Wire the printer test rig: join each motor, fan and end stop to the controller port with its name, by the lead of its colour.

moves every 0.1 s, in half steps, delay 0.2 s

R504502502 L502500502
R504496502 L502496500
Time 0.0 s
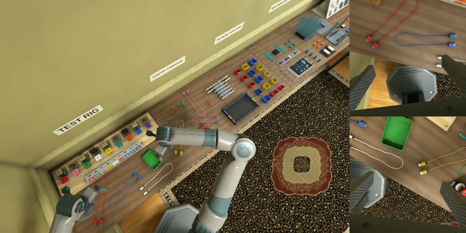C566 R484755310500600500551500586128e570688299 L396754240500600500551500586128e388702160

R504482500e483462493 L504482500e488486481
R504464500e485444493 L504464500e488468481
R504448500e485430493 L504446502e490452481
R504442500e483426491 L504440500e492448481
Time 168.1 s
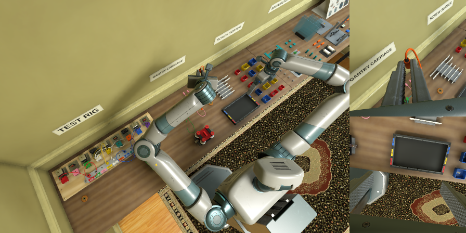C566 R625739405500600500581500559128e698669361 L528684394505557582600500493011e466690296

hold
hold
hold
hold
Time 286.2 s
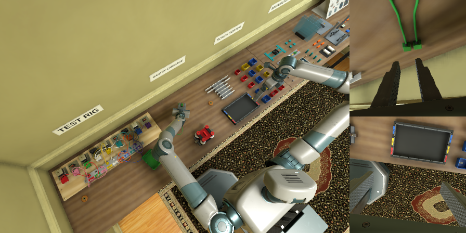C566 R634739395500600500581500559128e707668350 L512824421511558581401500514030e480734302

hold
hold
hold
L496500496
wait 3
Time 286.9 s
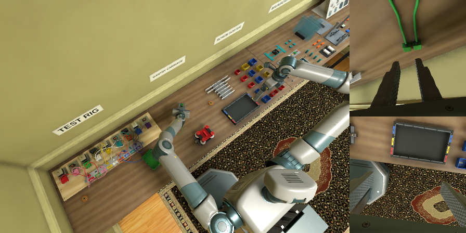C566 R634739395500600500581500559128e707668350 L511824421511558581401500513030e480734302

L498510496500500500483
L496522496500498500500
L496532496
L498534496
L500532496
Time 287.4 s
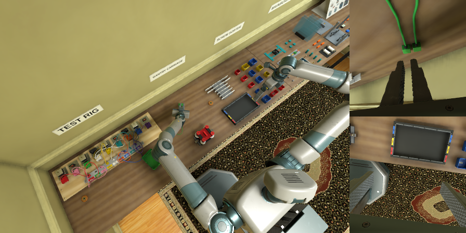C566 R634739395500600500581500559128e707668350 L511826421510558581401500513013e480737302

L500526498
L500522498
L500516498
hold
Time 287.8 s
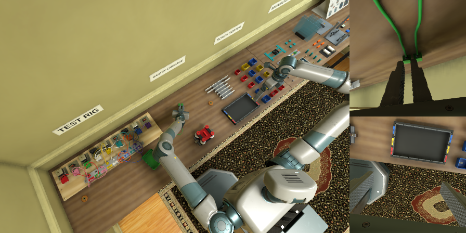C566 R634739395500600500581500559128e707668350 L511831421510558581401500512013e481742302

L500504498502500500540
L500502498502500500540
L498502496500500500540
L498500498500500500513
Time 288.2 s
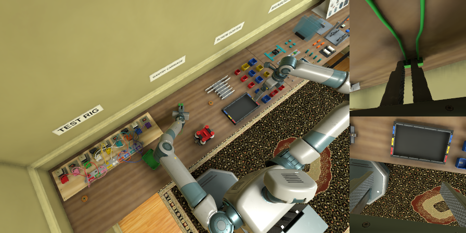C566 R634739395500600500581500559128e707668350 L511833421510557581401500513014e481743302

hold
hold
hold
L500500496
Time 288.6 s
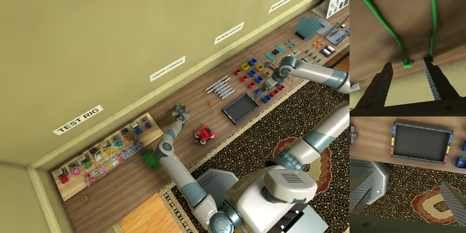C566 R634739395500600500581500559128e707668350 L511833421510557581401500513058e481744302

hold
hold
hold
L500500498500500500471
hold
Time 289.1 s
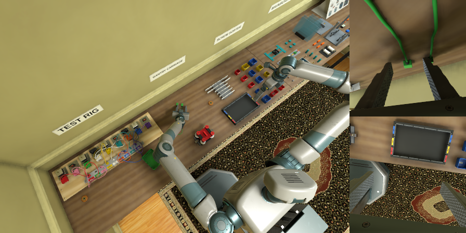C566 R634739395500600500581500559128e707668350 L511833421510557581401500513058e481744301

hold
hold
L500500502
L503500512
L505502518
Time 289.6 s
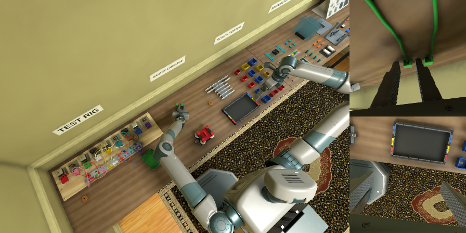C566 R634739395500600500581500559128e707668350 L511833421510557581401500513029e481744302

L505502518500498498500
L503502514
L503500508
hold
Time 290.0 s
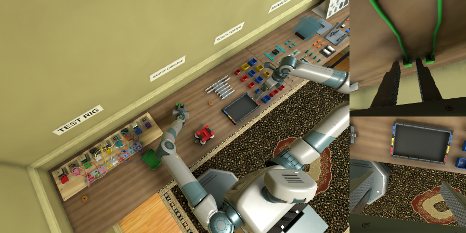C566 R634739395500600500581500559128e707668350 L512833424510557581401500512029e484744304

L498500500
L498500498500500500471
hold
hold
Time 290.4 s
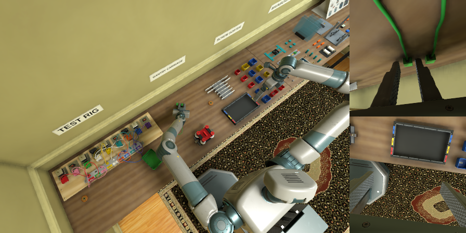C566 R634739395500600500581500559128e707668350 L512833425510557581401501512021e485745304

hold
L500494498
L500484498
L500464496502498498500
L499442492500496494500
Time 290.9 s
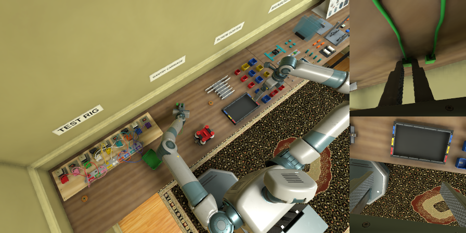C566 R634739395500600500581500559128e707668350 L512833425510558581401501512016e485743305

L497420486501488482500
L498406478501476468500
L499402468500466452500
L497400460501458440500
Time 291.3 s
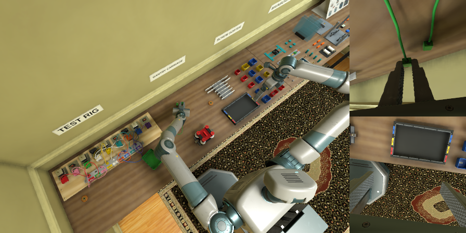C566 R634739395500600500581500559128e707668350 L512824424510557582400504509016e482736304

L496400455502454432500
L496400453504454428500
L496400453504454426500
L496400453504454426500
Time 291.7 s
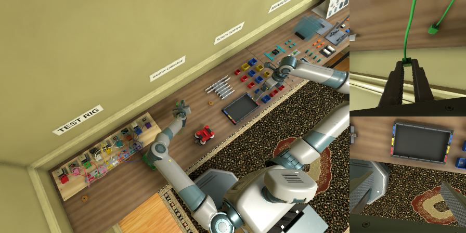C566 R634739395500600500581500559128e707668350 L511804417508553585411543481016e469729292

L496398453504456426500
L496398453504456426500
L496398455504458424500
L497396460502458426500
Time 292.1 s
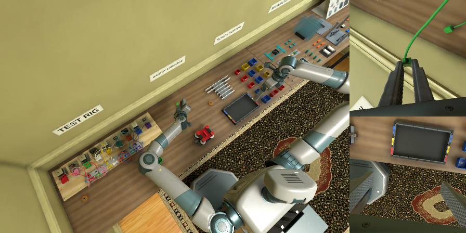C566 R634739395500600500581500559128e707668350 L511785409506548588448577462016e459731281

L501394466502458426500
L502390470500456428500
L504388474498456428500
Re492496501 L504386476498456430500e502476506
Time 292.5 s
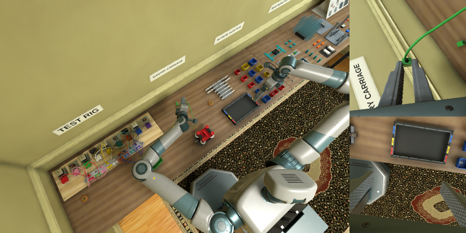C566 R634739395500600500581500559128e707668350 L510769403504545589493589456016e455733275

L504388476500456430500e505472510
L504386476500456430500
L502386476502456428500
L504386476502456428500
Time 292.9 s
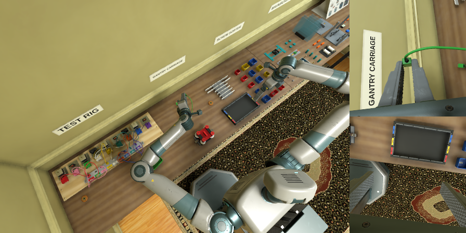C566 R634739395500600500581500559128e706668350 L511746398499545589549578462016e456730276

L504388474504456430500
L504386476504456430500
L504388476506456430500
L504388476508456428500e526460530
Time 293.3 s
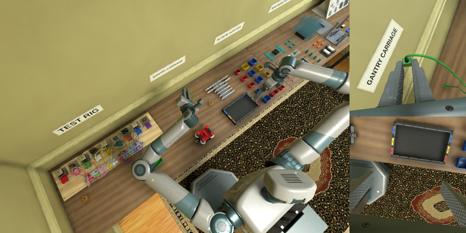C566 R634739395500600500581500559128e706668350 L511725394494545589586547482016e459725280

L504388474508456428500e528456530
L502386474510454429500e533448533
L502390472510456431500
L496394470511458435500
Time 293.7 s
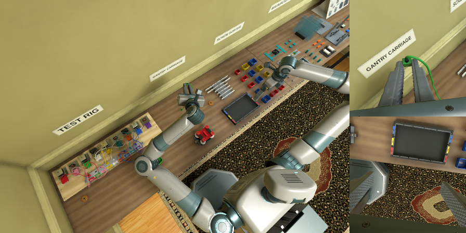C566 R634739395500600500581500559128e706668350 L512705391490545589600505509016e463718285

L486410457513466445500
L465434439514476457500
L444460419512486473500
L426480404513494485500
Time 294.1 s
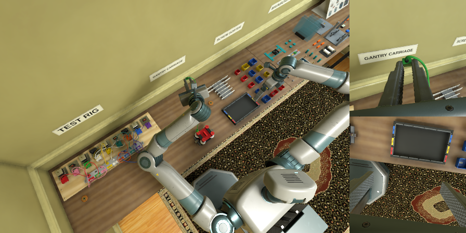C566 R634739395500600500581500559128e706668350 L511687385486544589589467531016e466712287

L416494395513500493500
L413500390512502497500e426546396
L415500389512504497500e431544386
L415500389512504499500e438546380
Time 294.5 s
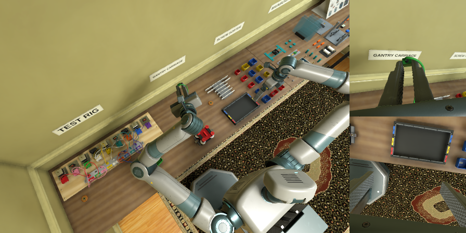C566 R634739395500600500581500559128e706668350 L498683368487538592584455531016e454718272

L415502389512502499500e444550375
L415502391512502497500
L415500391514502497500
L413500390514502497500
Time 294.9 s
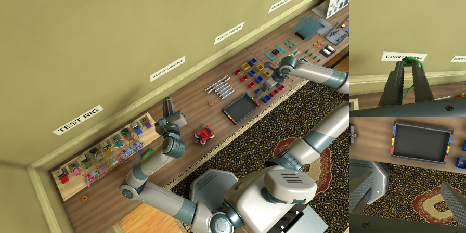C566 R634739395500600500581500559128e707668350 L485683351489531594584453526016e446725255

L413500388512502497500
L415500389512502497500
L415500391512502499500
L417500391514502499500
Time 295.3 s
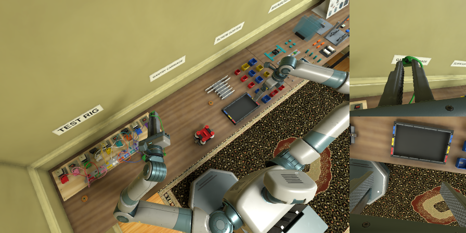C566 R634739395500600500581500559128e706668350 L467683329491523597583449520016e439737223

L417500393514502499500
L419500393512502497500e525536372
L418502395510502495500e529536392
L418508397509502493500e529544418
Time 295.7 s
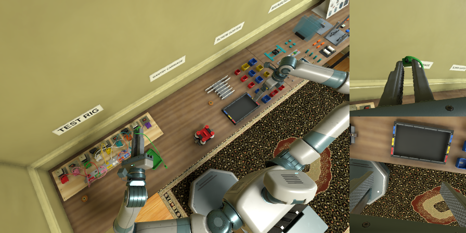C566 R634739395500600500581500559128e706668350 L452683310493514599583446514016e442745196

L418522399503502484500e527550444
L416546397496504474500
L414566397487504461500
L412582396480504450500
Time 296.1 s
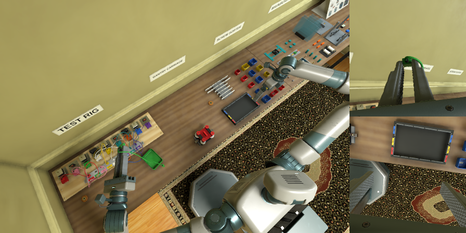C566 R634739394500600500581500559128e706668350 L439683294495510599581442510016e446752185

L412592394476504446500
L412596394473502444500
L416598401474502450500
L425594416479502468500
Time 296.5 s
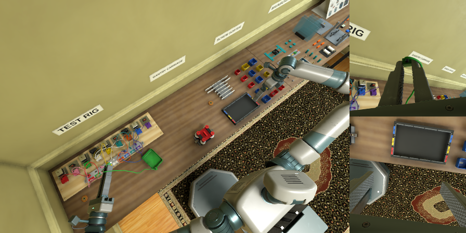C566 R634739395500600500581500559128e706668350 L423696275501519598563423514016e450759180

L441582437483502485500
L467554465
L487526487
hold
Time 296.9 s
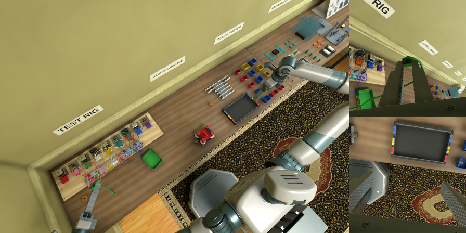C566 R633739394500600500581500559128e706668350 L408713258509531595544414524016e452759176

hold
hold
hold
hold
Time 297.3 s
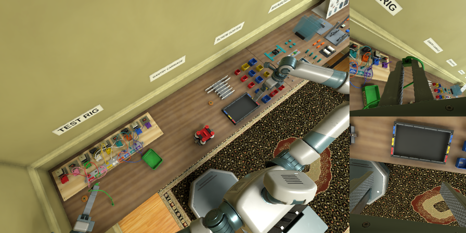C566 R634739395500600500581500559128e706668350 L407715257509532594544414525016e452759176

L506502500
hold
hold
hold
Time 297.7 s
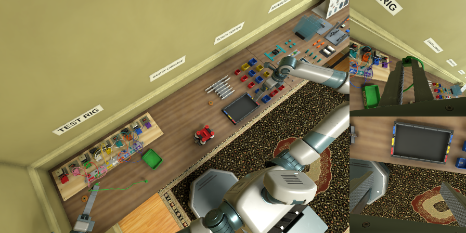C566 R633739395500600500581500559128e706668350 L407715258509532594544414526016e452759176

hold
hold
L504500498
L500508498501502508500
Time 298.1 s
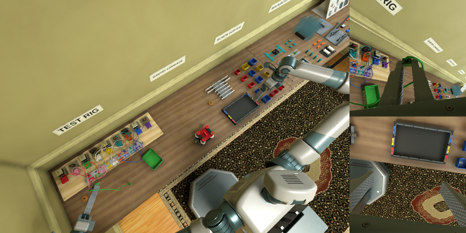C566 R634739395500600500581500559128e706668350 L407715258509532594544414526016e452759176

L490532501505506533500
L477554506508510553500
L462566517506512555500
L454558528497508538500
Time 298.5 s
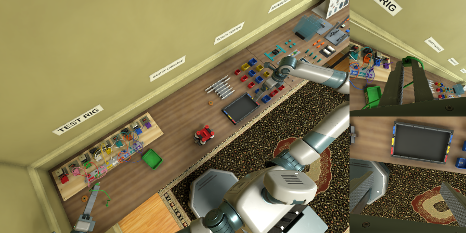C566 R634739394500600500581500559128e706668350 L406718258507532595554419523016e453764178

L447540536487500507500
L443526539477494482500
L441518539475490468500
L443516535475488466500
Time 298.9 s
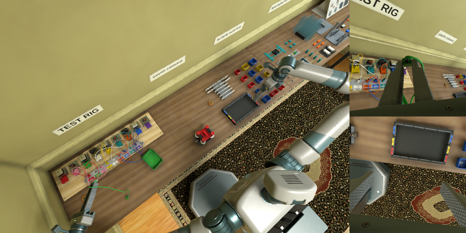C566 R633739395500600500581500559128e706668350 L397728263506535593568430522016e450761181

L445516534476486470500
L445514532478486474500
L443516533478486480500
L428530542474492500500
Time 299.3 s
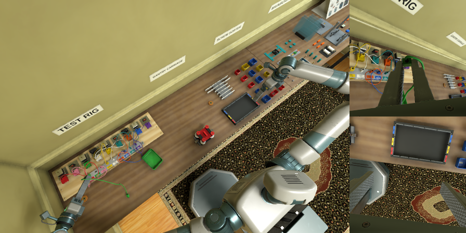C566 R634739395500600500581500559128e706668350 L388730269509547588554423535016e446750186

L412546551472498522500
L405566554470504544500
L408584549471508554500
L429608534472508552500
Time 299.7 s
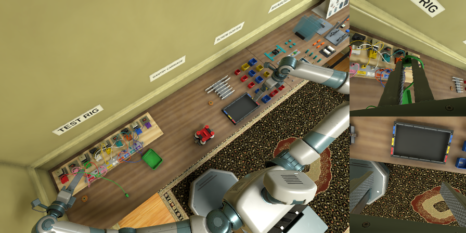C566 R633739395500600500581500559128e706668350 L372737278505561579552431550016e440738206

L452628520474506544500
L473644510475504536500
L484652503475504532500
L490654501476504528500
